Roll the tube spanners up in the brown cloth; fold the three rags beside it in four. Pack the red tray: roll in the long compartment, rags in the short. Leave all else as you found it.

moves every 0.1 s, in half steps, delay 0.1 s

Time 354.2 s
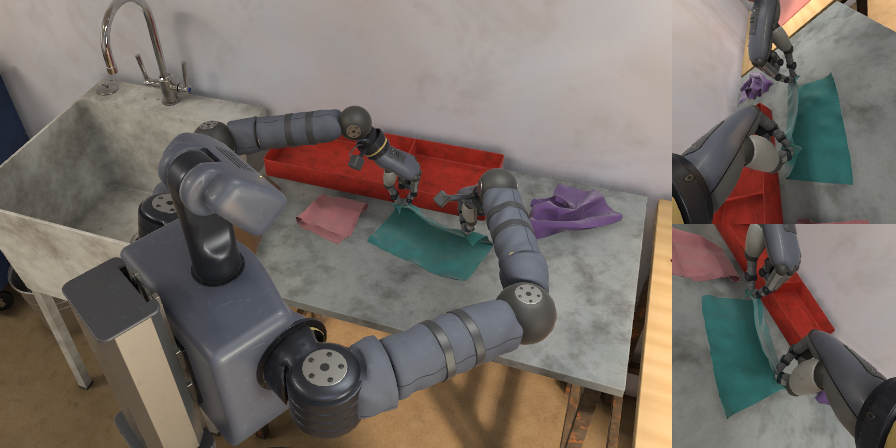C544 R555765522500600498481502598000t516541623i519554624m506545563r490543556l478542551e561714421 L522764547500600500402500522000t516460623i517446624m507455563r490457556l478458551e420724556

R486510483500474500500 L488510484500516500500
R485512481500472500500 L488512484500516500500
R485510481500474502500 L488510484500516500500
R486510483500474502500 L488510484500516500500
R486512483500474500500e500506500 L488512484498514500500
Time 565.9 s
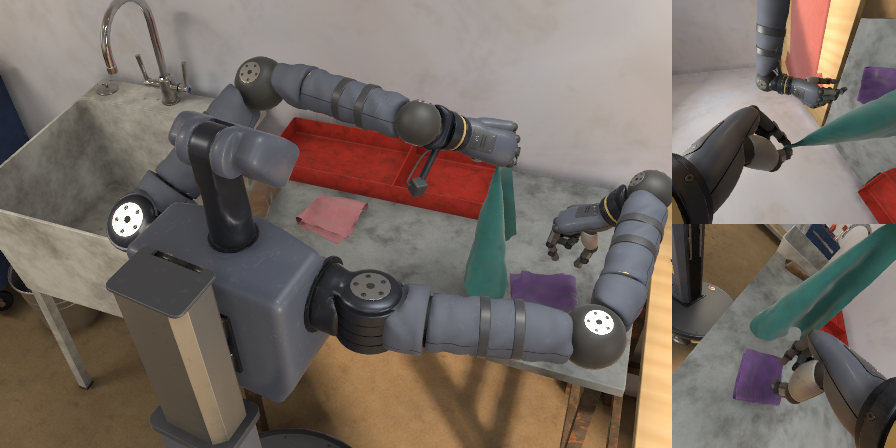C544 R597749483500600500411500546015t515526624i515568626m507544575r490540566l478539560e583712408 L564696499538561569412500548000t514459623i517446625m507455563r490457556l478458551e457666519

L491540506495500503500
L487548507493500504500
L486552510493500504500
L484550510493500504500
L482544512493500504500
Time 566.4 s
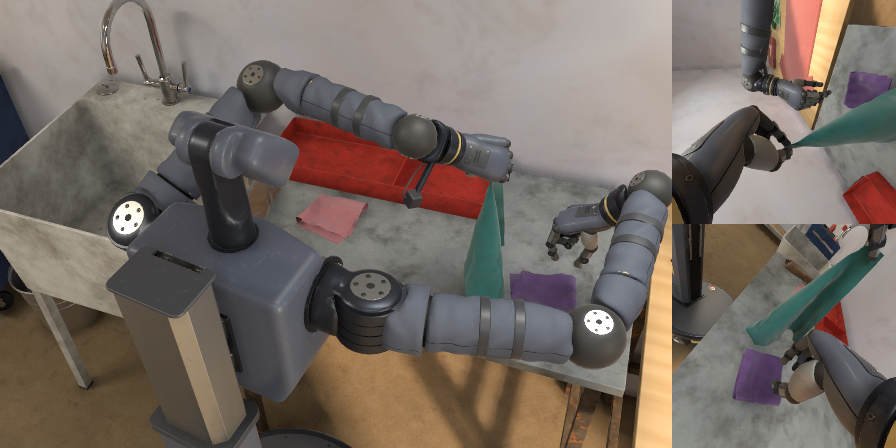C544 R597749483500600500411500546015t515526624i515568626m507544575r490540566l478539560e583712408 L561709500536567566412500548000t514459623i517446625m507455563r490457556l478458551e456672525

L481538517491500504500
L478538520489500505500
L477538522489500507500
L476536527491500506500
L474536529489500507500
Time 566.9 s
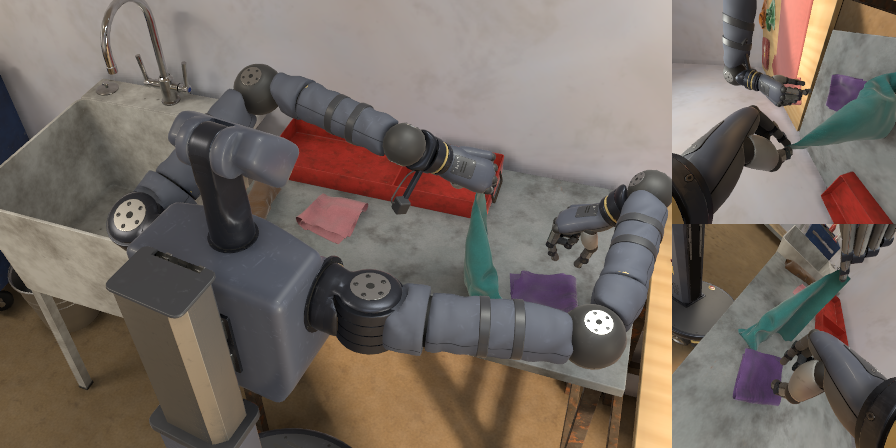C544 R597749483500600500411500546015t515526624i515568626m507544575r490540566l478539560e583712408 L555721505532574559412500548000t514459623i517446625m507455563r490457556l478458551e452678534

L475536531489500507500
L475536533489500505500
L473536533489500505500
L473536531489500507500
L474536529489500507500
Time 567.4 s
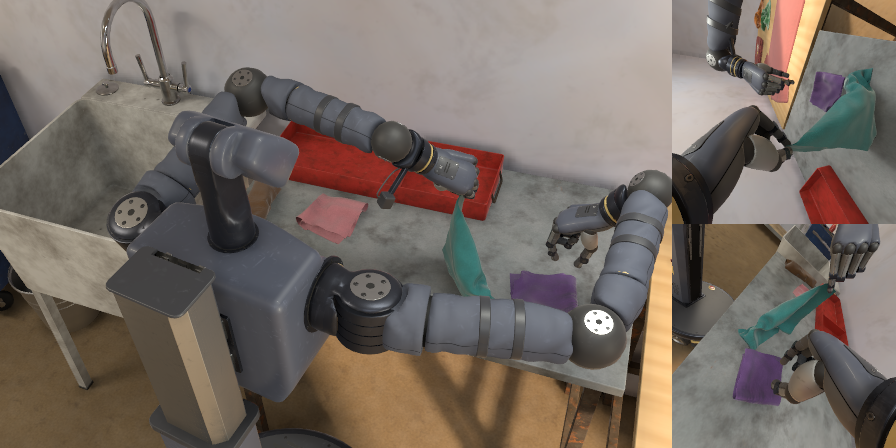C544 R597749483500600500411500546015t515526624i515568626m507544575r490540566l478539560e583712408 L548731514528581551412500548000t514459623i517446625m507455563r490457556l478458551e445685542

L476538528489500507500
L476538528487500507500
L476536528487500507500
L476536528489500507500
L476536528489500505500e473518517
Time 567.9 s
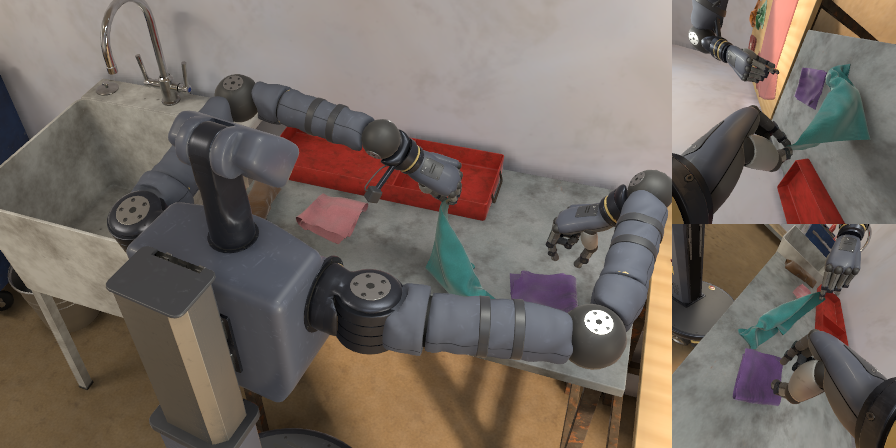C544 R597749483500600500411500546015t515526624i515568626m507544575r490540566l478539560e583712408 L541742521523588542412500548000t514459623i517446625m507455563r490457556l478458551e438693549

L476536528489500505500e473522517
L476536528489500507500e473528517
L478536528489500507500e477526514
L478536528489500507500e478522511
L478534528489500505500
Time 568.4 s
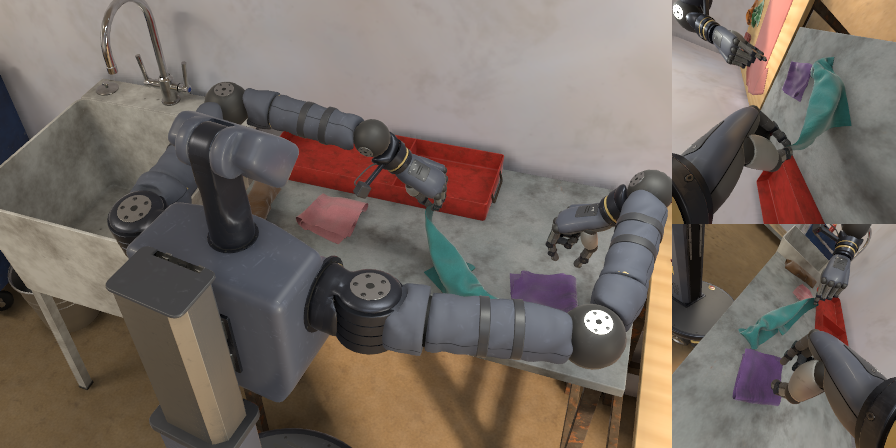C544 R597749483500600500411500546015t515526624i515568626m507544575r490540566l478539560e583712408 L535752529518593532412500548000t514459623i517446625m507455563r490457556l478458551e431699553

L478532526489500505500
L476532527489500507500
L478532526489500507500
L480532528489500505500
L479532526488500503500
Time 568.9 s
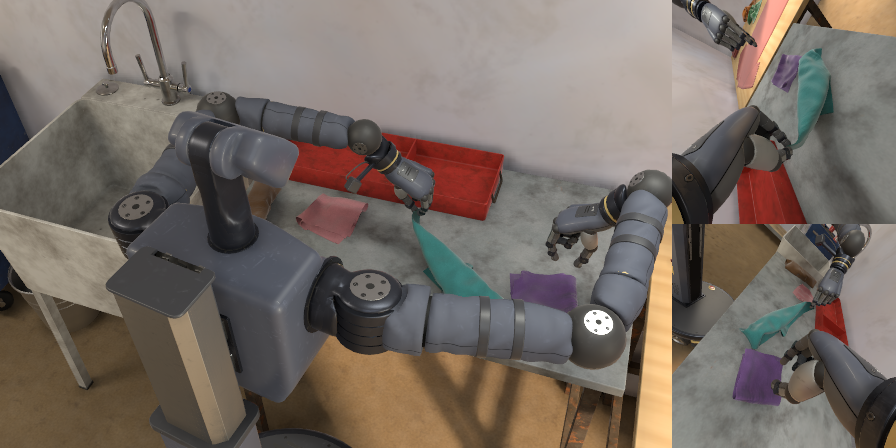C544 R597749483500600500411500546015t515526624i515568626m507544575r490540566l478539560e583712409 L529762536512597522412500548000t514459623i517446625m507455563r490457556l478458551e425708555

L478530526488500503500
L478530526488500501500
L479528526488500501500
L481526523488500501500
L481526523487500499500
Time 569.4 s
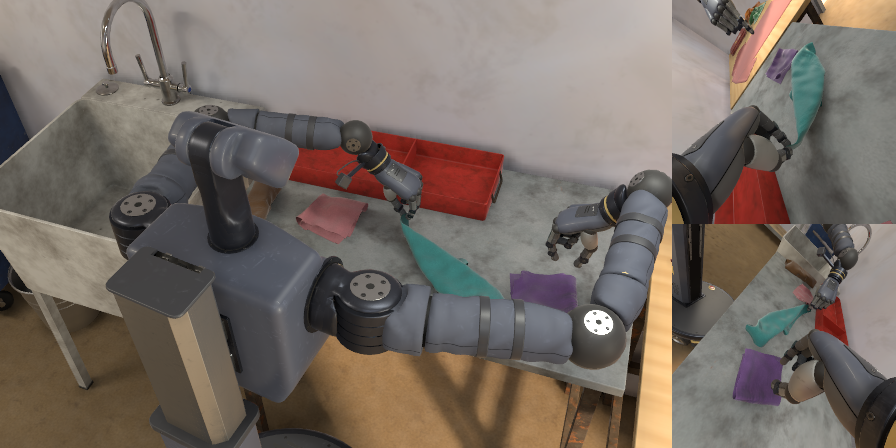C544 R597749483500600500411500546015t515526624i515568626m507544575r490540566l478539560e583712409 L523770543511599511412504548000t514459623i517446625m507455563r490457556l478458551e419716557

L481526523487500499500
L481526523487500499500
L482524521489502498500
L484522518489502498500e489518498
L484520518490500500500e489516498
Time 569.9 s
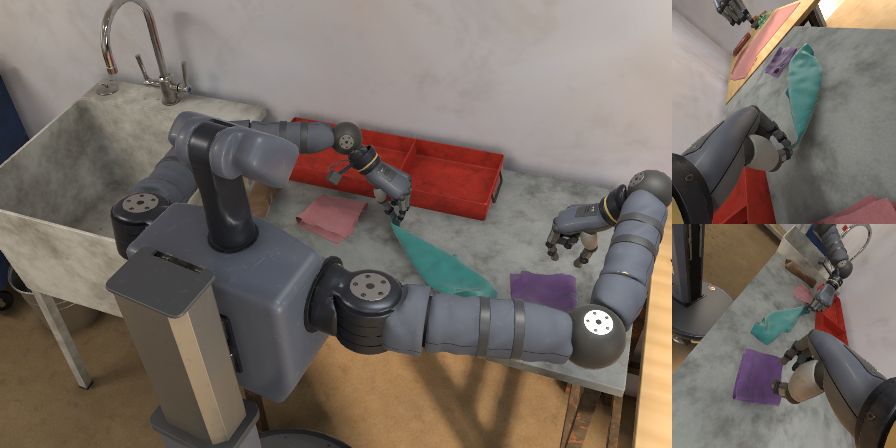C544 R597749483500600500411500546015t515526624i515568626m507544575r490540566l478539560e583712408 L518777548512599499413511548000t514459623i517445625m507455563r490457556l478458551e414724557

L486520518492500500500e493520498
L491514513494502499500
hold
hold
hold
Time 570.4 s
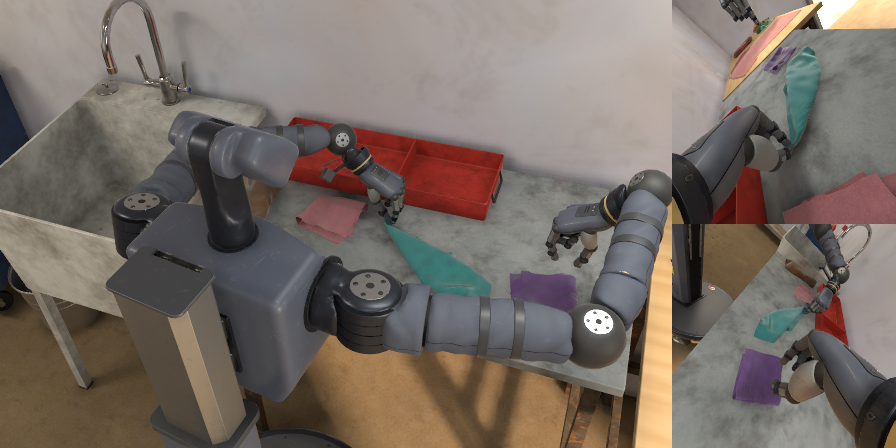C544 R597749483500600500411500546015t515526624i515568626m507544575r490540566l478539560e583712408 L515781551512599493413514548000t515459623i517445625m507455563r490457556l478458551e413728556

hold
hold
L506488492504498499500
L513474487510498500500
L517468484515498501500
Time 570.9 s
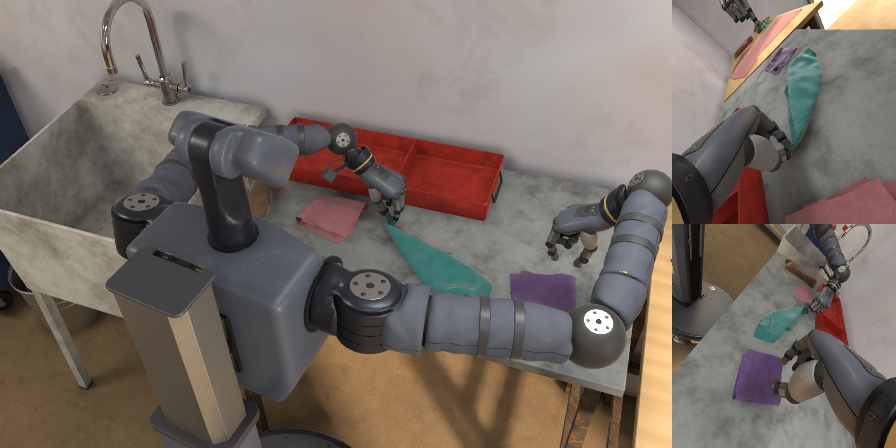C544 R597749483500600500411500546015t515526624i515568626m507544575r490540566l478539560e583712408 L517778550512599497413512548000t514459623i517445625m507455563r490457556l478458551e413725557

L518466481515498501500
L520464481515500501500
L522462480514500499500
L523458478516498498500e518454500
L523456476516498498500e522448499
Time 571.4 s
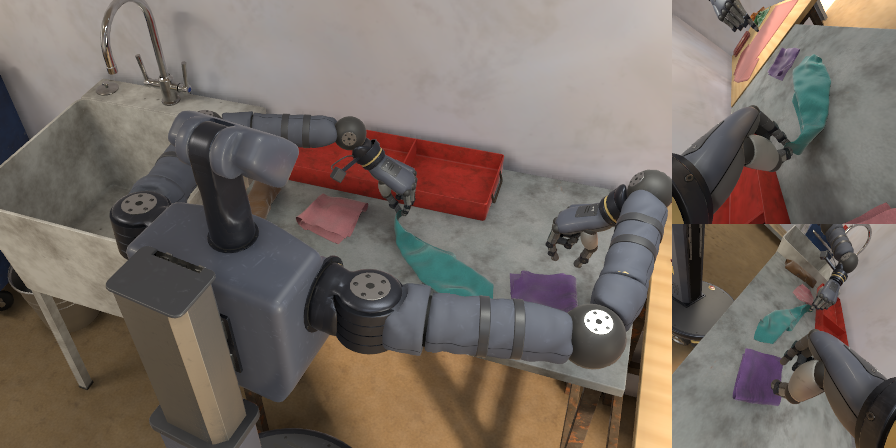C544 R597749483500600500411500546015t515526624i515568626m507544575r490540566l478539560e583711408 L523768545513599511412506548000t514459623i517445625m507455563r490457556l478458551e418715557

L525454475518500498500
L524456473518500498500
L527452475517500496500
L527454475515500494500
L526454473515500494500
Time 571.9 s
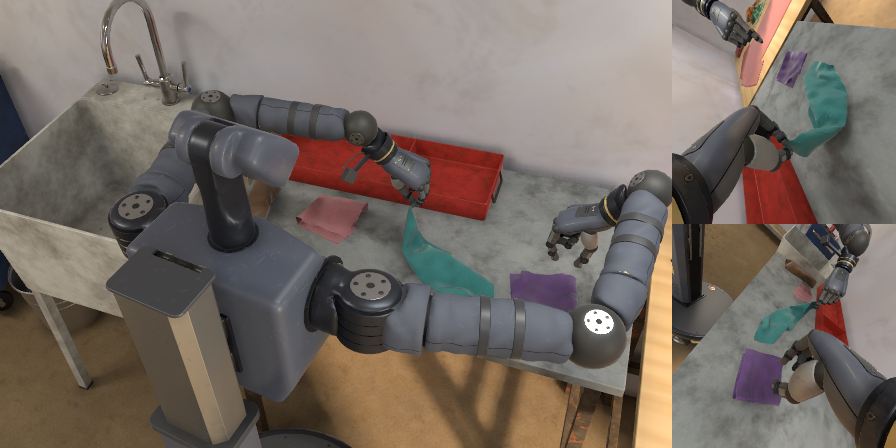C544 R597749483500600500411500546015t515526624i515568626m507544575r490540566l478539560e583712408 L530755539516595527412501548000t515459623i517445625m507455563r490457556l478458551e425703555

L526454473517500492500
L526454473517500492500
L527454475515500492500e525460484
L526456473515500492500
L526456473514500490500
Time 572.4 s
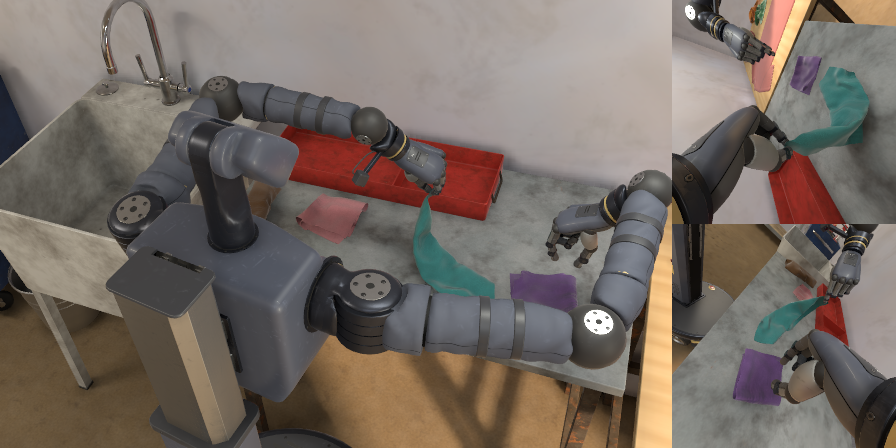C544 R597749483500600500411500546015t515526624i515568626m507544575r490540566l478539560e583712408 L537743533522589540412500548000t515459623i517446625m507455563r490457556l478458551e430694552

L527456475514500490500
L525460477515500492500
L523462478513500493500
L523462478513500493500
L521466478513500493500
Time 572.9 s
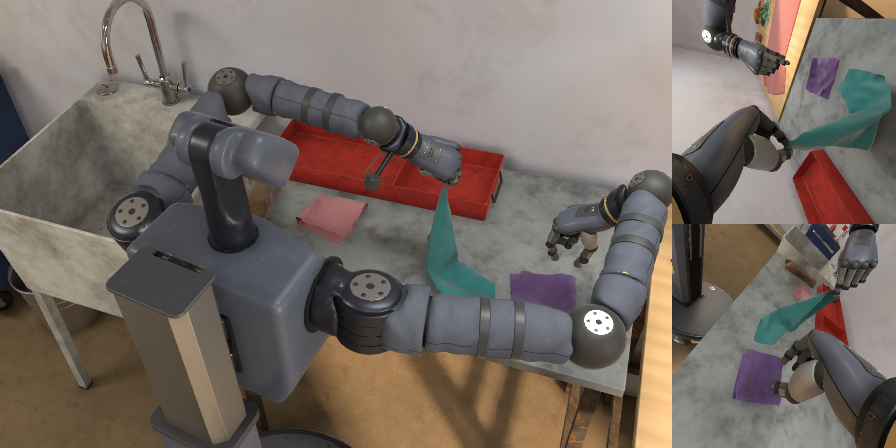C544 R597749483500600500411500546015t515526624i515568626m507544575r490540566l478539560e583712409 L544732526528581551412501548000t515459623i517446625m507455563r490457556l478458551e437687547

L520468479511500493500
L518472481511500495500
L515476486509500496500
L508486492505500497500e508486490
hold
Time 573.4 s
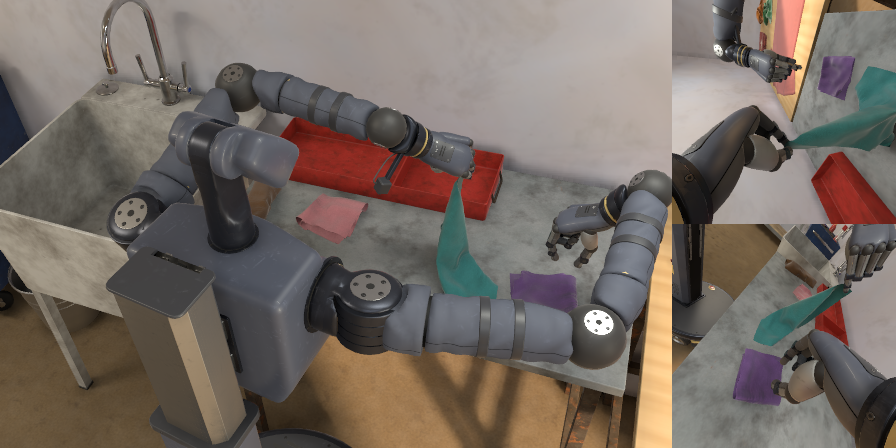C544 R597749483500600500411500546015t515526624i515568626m507544575r490540566l478539560e583712409 L550724521532574559412500548000t515459623i517446625m507455563r490457556l478458551e443681542

hold
hold
hold
hold
hold
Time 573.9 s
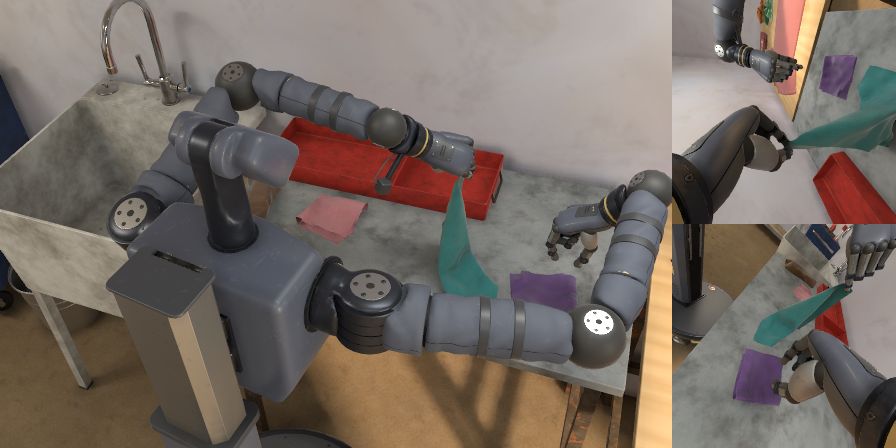C544 R597749483500600500411500546015t515526624i515568626m507544575r490540566l478539560e583712408 L550724521533574559412501548000t515459623i517446625m507455563r490457556l478458551e443681542

L500498500
hold
hold
L492506502
L484512504
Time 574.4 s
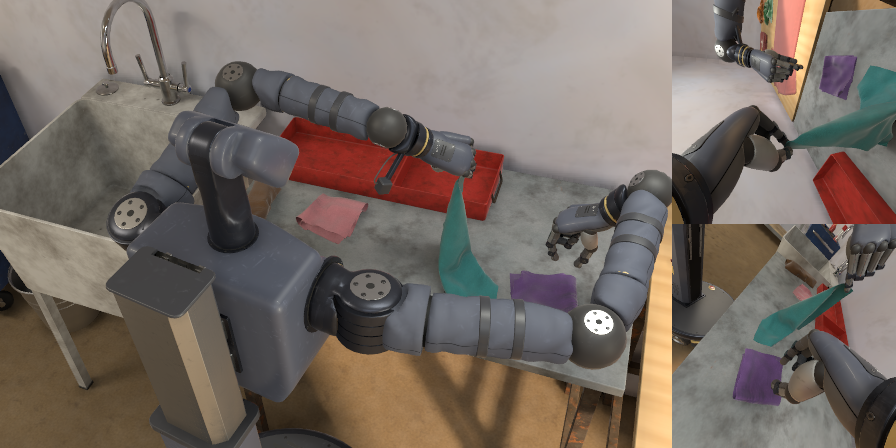C544 R597749483500600500411500546015t515526624i515568626m507544575r490540566l478539560e583712408 L549724521533574559412501548000t515459623i517446625m507455563r490457556l478458551e442681542

L479514507
L477514508
L475514506
L473514509
L473514509
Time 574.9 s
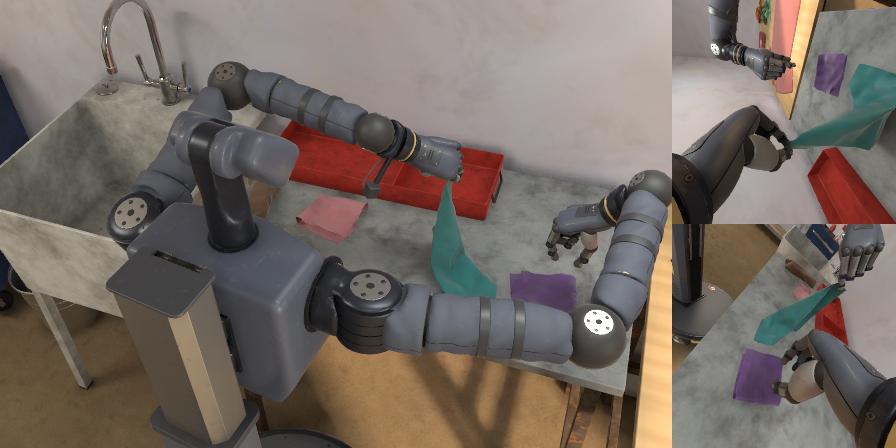C544 R597749483500600500411500546015t515526624i515568626m507544575r490540566l478539560e583712408 L543728524533574559412501548000t515459623i517446625m507455563r490457556l478458551e437683546

L471514509499500502500
L471512507
L469512508496500501500
L469510508497500503500e472500511
L471508509497500503500e473496509
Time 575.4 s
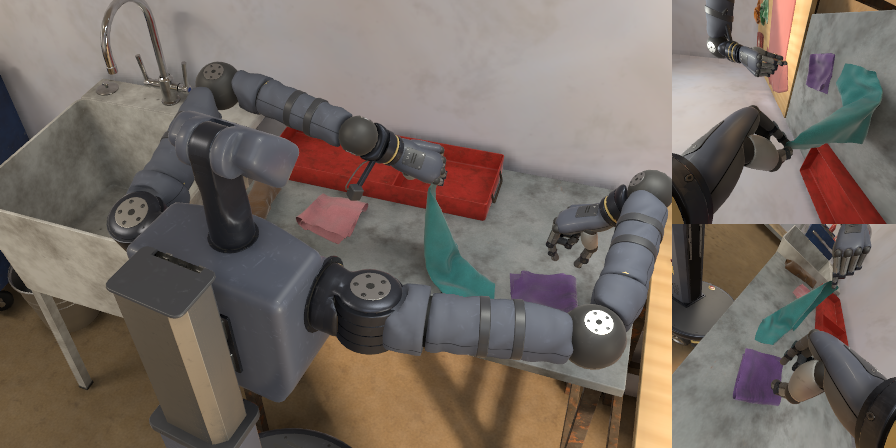C544 R597749483500600500411500546015t515526624i515568626m507544575r490540566l478539560e583712408 L535731526532576557412500548000t515459623i517446625m507455563r490457556l478458551e430684549

L473508509495500503500
L475506506495500503500
L477504506497500503500
L481504505497500503500
L488502503
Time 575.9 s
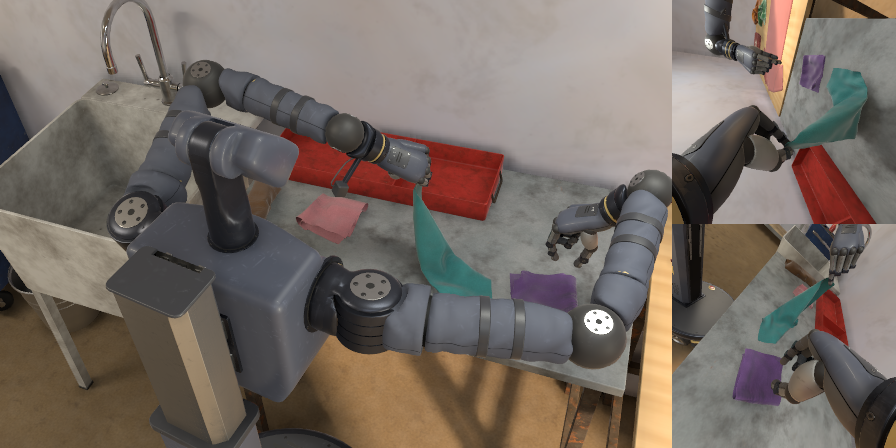C544 R597749483500600500411500546015t515526624i515568626m507544575r490540566l478539560e583712408 L528733528530579554412500548000t515459623i517446625m507455563r490457556l478458551e424684552

hold
hold
hold
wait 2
R493500506 L491508504496500501500
R486502512 L480514509494500501500
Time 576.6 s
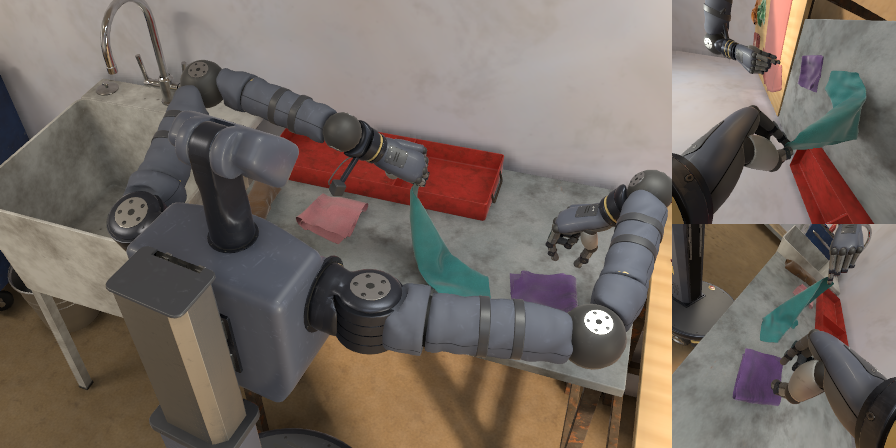C544 R597749483500600500411500546015t515526624i515568626m507544575r490540566l478539560e583712409 L527733528529579554412500548000t515459623i517446625m507455563r490457556l478458551e422685552

R481502517500498500500 L474518512493500504500
R480502517 L474520512493500504500
R480502517500498500500 L474522512493500504500
R480504517500498500500 L472522513493500504500
R476504520500498500500 L472524511491500504500
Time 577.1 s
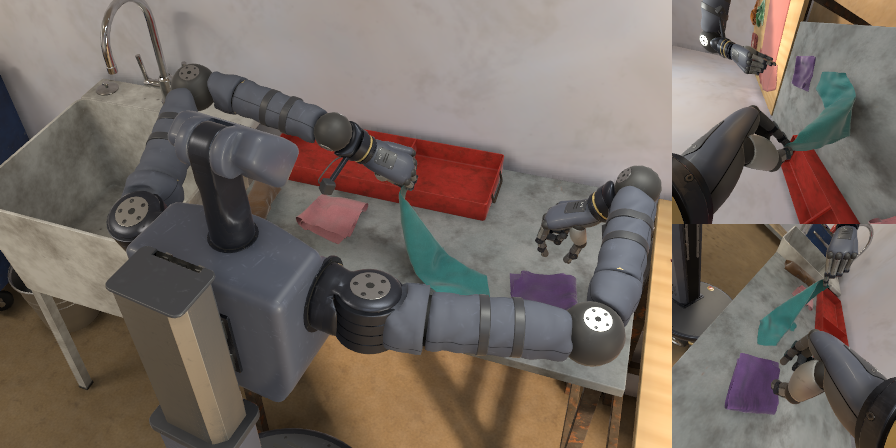C544 R593749487500600500411500545015t515526624i515568626m507544575r490540566l478539560e583713410 L521738531527583549412500548000t515459623i517446625m507455563r490457556l478458551e417688554

R475506523500498500500 L472524513491500506500e475510506
R473506523 L472524513491500506500e474506504
R471508524500498500500 L472524513491500504500e472510505
R471508524 L472524511491500504500
R469508524500498500500 L474526510491500506500
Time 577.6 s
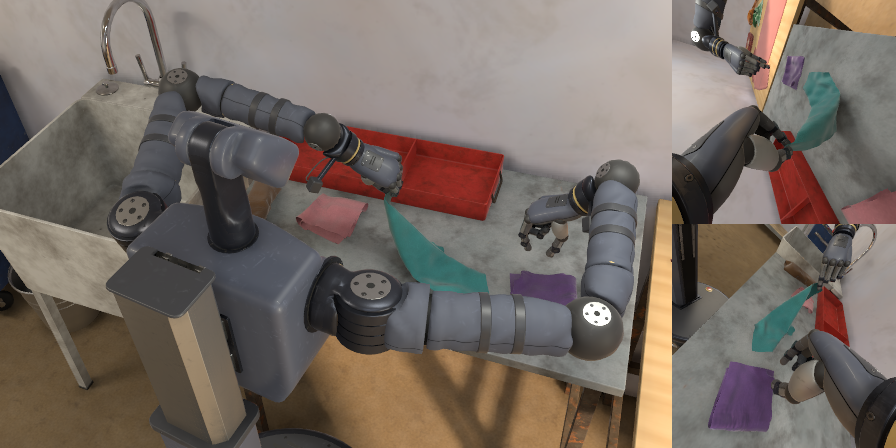C544 R585751494500600500410500543015t515526624i515568626m507544575r490540566l478539560e583714414 L513746534523588541412500548000t515459623i517446625m507455563r490457556l478458551e407692557

R465510527500496500500 L476526510491500506500
R466512529 L476524512491500504500
R465512527500498500500e502496516 L476524510489500505500
R463514527e500500518 L476524510489500507500
R461514528502498500500e500506518 L478524510491500506500
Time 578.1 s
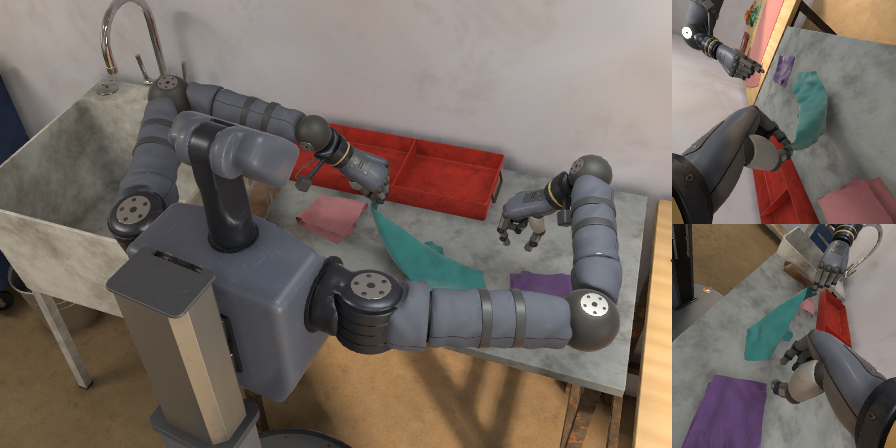C544 R576755502500600500409500541015t515526624i515568626m507544575r490540566l478539560e584715420 L506753537518593532412500548000t515459623i517446625m507455563r490457556l478458551e401697558

R461516528 L478524510491500504500
R464516529500496500500 L479524507491500504500
R464514529 L480520509491500504500
R463516527 L479520507491500504500
R465516527500498502500 L481520507493500504500e484504500
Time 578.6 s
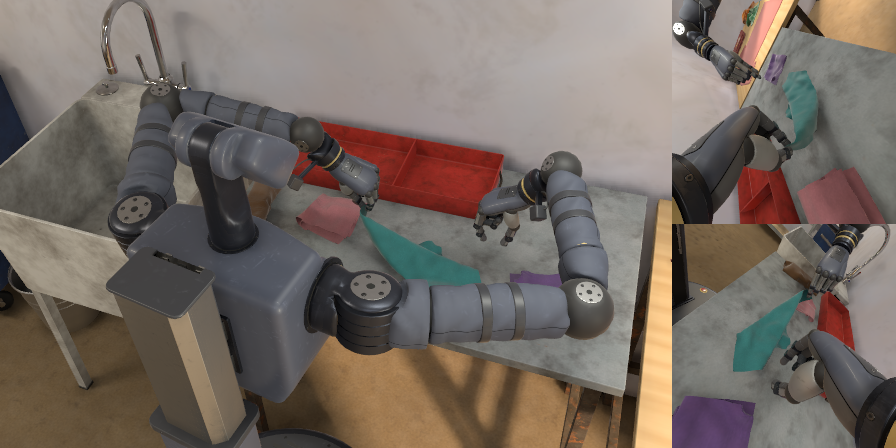C544 R566758509500600500408500539015t515526624i515568626m507544575r490540566l478539560e584716425 L500759539514596525412500548000t515459623i517446625m507455563r490457556l478458551e397700558

R467514526 L481518507493500506500e485502499
R467514526500498500500t500501500i500499500 L481516507493500506500
R469514524500498498500 L483516506493500504500
R469514524500498498500 L485514506494500501500
R470514522 L484514504495500503500
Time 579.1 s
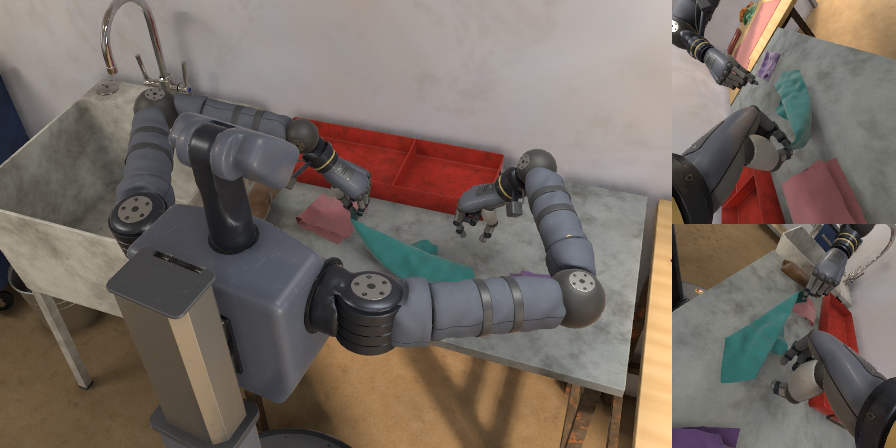C544 R556763517500600499407501537014t515526624i515568626m507544575r490540566l478539560e583719434 L495765541510598517412500548000t515459623i517446625m507455563r490457556l478458551e392704558

R472512521500498500500i500499500 L484514504495500503500
R474512521e495500522 L487512505495500503500
R478512518501498498500 L487512505497500503500
R478510518501498498500 L488510503497500503500
R481510515 L490508502
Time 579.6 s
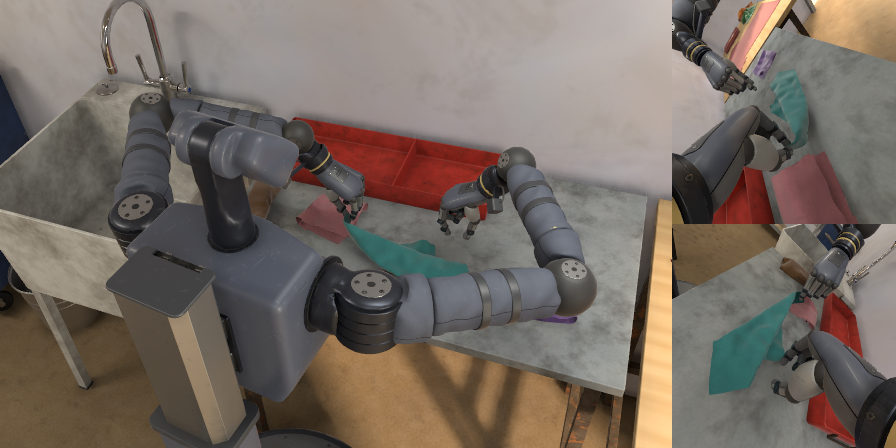C544 R550766523501600500407501536014t515527624i515567626m507544575r490540566l478539560e581719440 L491768542507599513412500548000t515459623i517446625m507455563r490457556l478458551e390705558

R490504509 L496504501498500500500
L498502500
hold
hold
hold
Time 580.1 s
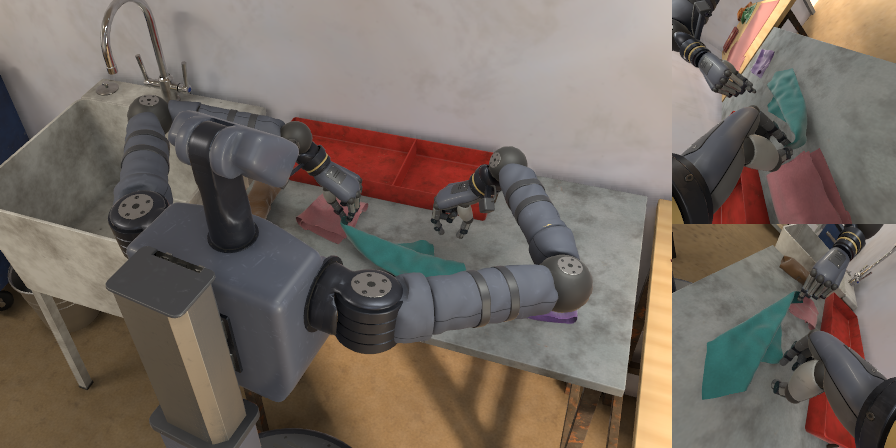C544 R547768525502600500407502535014t515527624i515567626m507544575r490540566l478539560e581720442 L490769542507599512412500548000t515459623i517446625m507455563r490457556l478458551e389706558

R491500504500496500500
R482502509500492500500
R478504510500488500500
R478504510500488500500
R478506510500488498500
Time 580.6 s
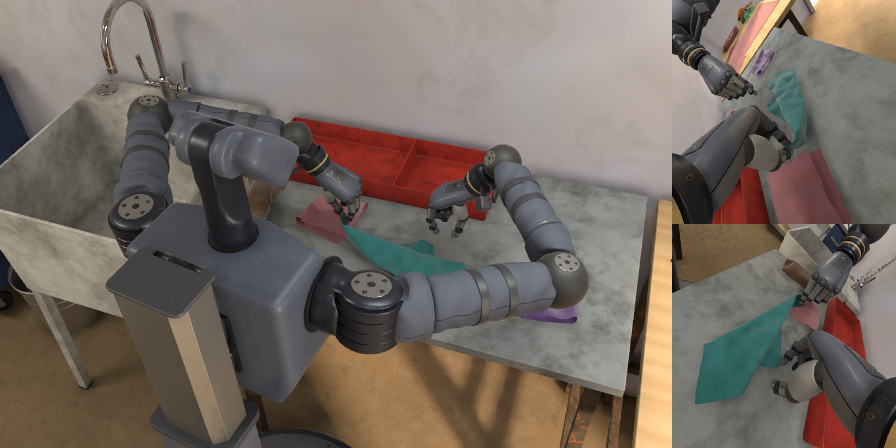C544 R544768526502600500405502530014t515527624i515567626m507544575r490540566l478539560e580721445 L490769542507599512412500548000t515459623i517446625m507455563r490457556l478458551e389706558

R476508510500488498500
R476510512500486500500
R478512510500486500500
R478512510500488500500
R480514509500488500500
